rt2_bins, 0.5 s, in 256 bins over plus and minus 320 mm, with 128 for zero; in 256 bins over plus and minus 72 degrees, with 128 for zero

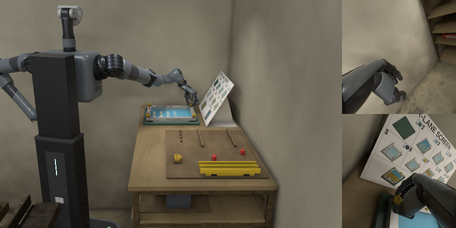R 678 -524 945, 0 -1 -100, -9 -100 1, 22, tips 15 27 123, 25 65 125, 6 67 124, -14 43 56. L 290 262 787, 1 0 -100, -100 0 -1, 30, tips 17 -24 124, 26 -70 125, 6 -70 125, -13 -41 66. Base. Camera -1522 -906 1597, 92 22 -31, 23 -97 1

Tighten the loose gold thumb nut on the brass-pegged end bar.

0 128 128 128 129 128 163 176 128 126 128 128 130 128 128 129 128 128 127 132 128 128 128 128 128 128 175 128 128 128 128 128 128 128 128 128 128 128 128 128 128 128
